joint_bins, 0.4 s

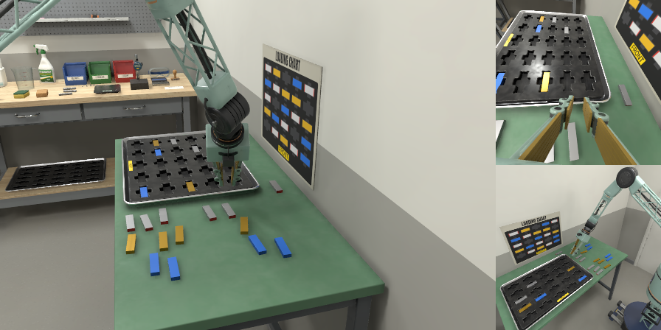R joints -15 48 105 75 33 -132, 811 386 84, 12 57 -81, 98 -19 1, 26. Torso joints 227. Base. Camera 535 -811 651, 26 88 -39, 96 -28 0

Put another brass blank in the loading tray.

152 125 138 128 134 110 37 128 128 128 128
